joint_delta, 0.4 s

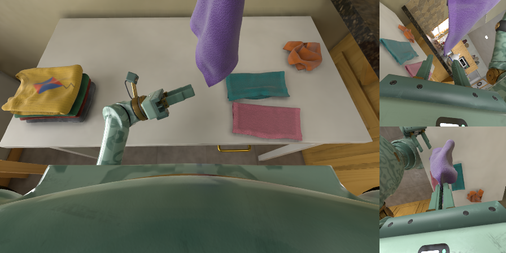R joints 145 19 -99 78 -99 134 -79, 450 -92 1260, -1 -1 -100, 100 -1 -1, 5. L joints -2 5 -12 123 112 -67 -11, 377 3 964, 28 -94 19, -73 -8 68, 44. Torso joints 283. Base. Head 0 69. Camera 144 0 1292, 36 0 -93, 0 -100 0

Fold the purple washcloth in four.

R500500500500500500500495 L514482478495465512511500 B500500500
